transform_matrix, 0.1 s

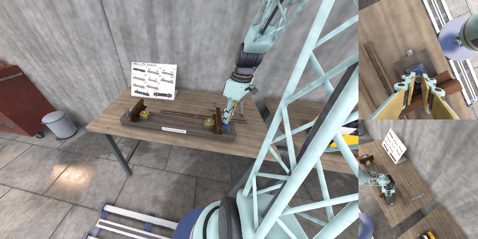R 464 -262 133, 0 0 -100, -45 89 0, 18. Base. Head -20 42. Camera 59 182 597, 70 -25 -66, -34 -94 0
matrix: -0.895 -0.447 -0.001 0.464 -0.447 0.895 -0.001 -0.262 0.001 0.000 -1.000 0.133; gripper: 0.018
base: 0.000 0.000 0.000
head: -0.344 0.727

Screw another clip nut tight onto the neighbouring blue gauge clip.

matrix: -0.995 -0.104 -0.001 0.464 -0.104 0.995 0.000 -0.262 0.001 0.000 -1.000 0.133; gripper: 0.008
